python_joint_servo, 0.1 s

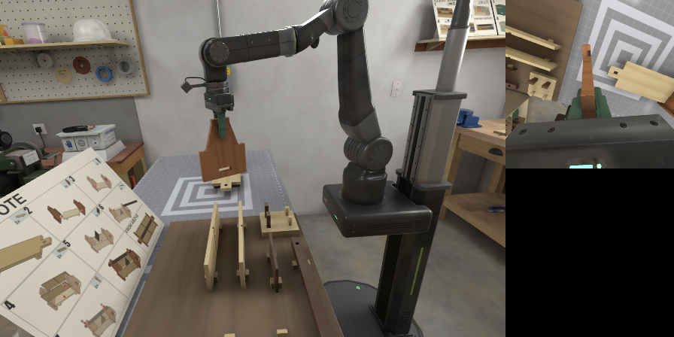R joints -14 25 71 0 84 -12, 551 54 256, 0 0 -100, 43 -90 0, 15. Torso joints 533. Base. Camera 479 835 453, -2 -93 -38, -100 4 -5
arm.servo_j([-0.241, 0.432, 1.237, 0.000, 1.469, -0.204])
arm.gripper.move(0.015)
torso.move(0.533)
base.move(0.000, 0.000, 0.000)

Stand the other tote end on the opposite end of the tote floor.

arm.servo_j([-0.190, 0.444, 1.253, 0.000, 1.442, -0.089])
arm.gripper.move(0.000)
